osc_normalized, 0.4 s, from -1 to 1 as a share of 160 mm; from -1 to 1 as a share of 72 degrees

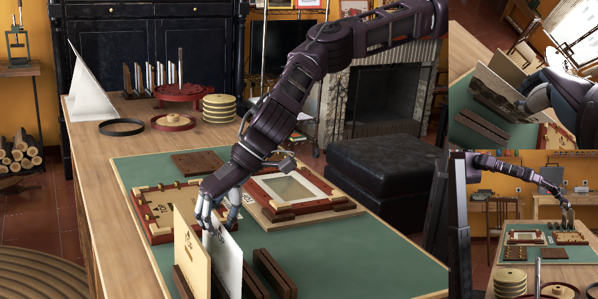R 544 -535 150, 0 0 -100, 64 -77 0, 16, tips 13 25 105, 20 54 105, 5 54 105, -8 34 56, -18 33 50. Base. Camera 1234 -292 568, -89 -31 -35, -33 94 2

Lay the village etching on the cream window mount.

[0.000, 0.003, -0.026, 0.000, 0.000, 0.000, 0.59, 0.000, 0.000, 0.000, 0.000, 0.000, 0.000, 0.000, 0.000, 0.000, 0.000, 0.000, 0.000, 0.000, 0.000, 0.000, 0.000, 0.000, 0.000]
